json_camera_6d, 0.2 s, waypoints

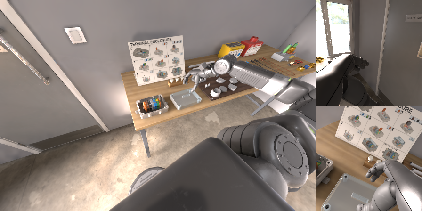R 187 -121 646, -27 68 68, -38 -73 57, 60, tips 15 5 124, 24 82 126, 6 79 125, -10 40 66, -21 39 59. L -536 110 42, -33 -11 94, 93 12 34, 96, tips 15 12 123, 21 -106 124, 4 -106 125, -13 -107 122, -28 -104 102. Base. Head -32 50. Camera 553, 0 -63 -78
{"right": {"position": [0.187, -0.121, 0.646], "rotation": [-0.886, 0.105, -0.451, -0.378, -0.726, 0.575], "gripper": 0.060, "thumb": [0.015, 0.005, 0.124], "index": [0.024, 0.082, 0.126], "middle": [0.006, 0.079, 0.125], "ring": [-0.010, 0.040, 0.066], "little": [-0.021, 0.039, 0.059]}, "left": {"position": [-0.536, 0.110, 0.042], "rotation": [0.144, -0.988, -0.063, 0.935, 0.115, 0.337], "gripper": 0.096, "thumb": [0.015, 0.012, 0.123], "index": [0.021, -0.106, 0.124], "middle": [0.004, -0.106, 0.125], "ring": [-0.013, -0.107, 0.122], "little": [-0.028, -0.104, 0.102]}, "base": [0.000, 0.000, 0.000], "head": [-0.565, 0.881]}

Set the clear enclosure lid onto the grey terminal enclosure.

{"right": {"position": [0.205, -0.108, 0.672], "rotation": [-0.867, 0.067, -0.494, -0.385, -0.718, 0.579], "gripper": 0.044, "thumb": [0.015, 0.017, 0.124], "index": [0.024, 0.074, 0.126], "middle": [0.006, 0.074, 0.125], "ring": [-0.010, 0.040, 0.066], "little": [-0.022, 0.039, 0.059]}, "left": {"position": [-0.537, 0.110, 0.042], "rotation": [0.143, -0.988, -0.063, 0.935, 0.114, 0.336], "gripper": 0.096, "thumb": [0.015, 0.012, 0.123], "index": [0.021, -0.106, 0.124], "middle": [0.004, -0.106, 0.125], "ring": [-0.013, -0.107, 0.122], "little": [-0.028, -0.104, 0.102]}, "base": [0.000, 0.000, 0.000], "head": [-0.564, 0.881]}
